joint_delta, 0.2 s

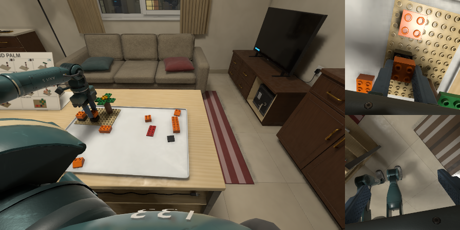R joints -21 134 30 112 -51 77 -143, 391 -279 274, 0 0 -100, 0 -100 0, 110. L joints 76 90 -89 73 -86 78 -81, 345 643 57, 0 -1 -100, 90 44 0, 30. Torso joints 357. Base. Head 31 41. Camera 102 43 493, 65 39 -66, 51 -86 0

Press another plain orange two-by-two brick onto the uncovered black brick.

L497502498500502496498470 B500500500 E499500
